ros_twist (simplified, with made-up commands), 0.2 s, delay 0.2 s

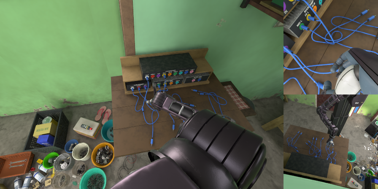R 380 -350 108, 69 23 -69, -33 -75 -58, 10, tips 14 24 91, 14 56 91, 5 37 63, -8 34 56, -18 32 50. Base. Head -41 54. Camera 104 -51 744, 45 -38 -81, -65 -76 0

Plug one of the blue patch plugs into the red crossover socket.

twist: {linear: {x: 0.008, y: 0.031, z: -0.059}, angular: {x: -0.52, y: 0.20, z: 0.07}}
gripper: {position: 0.010}
thumb: {thumb_x: 0.000, thumb_y: 0.000, thumb_z: 0.000}
index: {index_x: 0.000, index_y: 0.000, index_z: 0.000}
middle: {middle_x: 0.000, middle_y: 0.000, middle_z: 0.000}
ring: {ring_x: 0.000, ring_y: 0.000, ring_z: 0.000}
little: {little_x: 0.000, little_y: 0.000, little_z: 0.000}
cmd_vel: {linear: {x: 0.000, y: 0.000}, angular: {z: 0.00}}
head: {pan: 0.00, tilt: 0.00}
